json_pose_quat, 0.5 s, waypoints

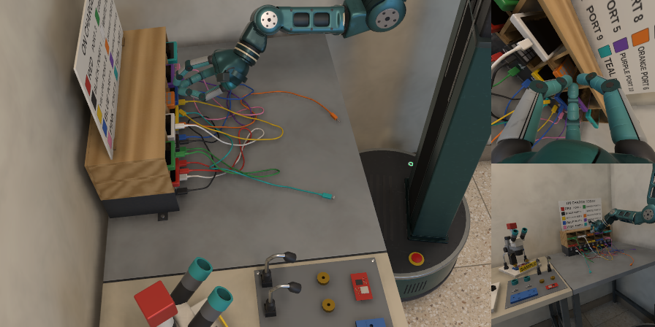R 572 192 193, 92 21 -34, 36 -81 47, 6, tips 0 -11 153, 14 8 153, -6 4 152. Base. Camera 245 1081 1058, 13 -61 -78, -99 -14 -6
{"arm": {"position": [0.572, 0.192, 0.193], "rotation": [0.084, 0.761, 0.301, 0.568], "gripper": 0.006, "thumb": [0.000, -0.011, 0.153], "index": [0.014, 0.008, 0.153], "middle": [-0.006, 0.004, 0.152]}, "base": [0.000, 0.000, 0.000]}

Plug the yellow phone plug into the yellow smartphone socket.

{"arm": {"position": [0.482, 0.169, 0.146], "rotation": [0.100, 0.860, 0.258, 0.429], "gripper": 0.016, "thumb": [0.000, -0.016, 0.152], "index": [0.014, 0.008, 0.152], "middle": [-0.014, 0.008, 0.153]}}
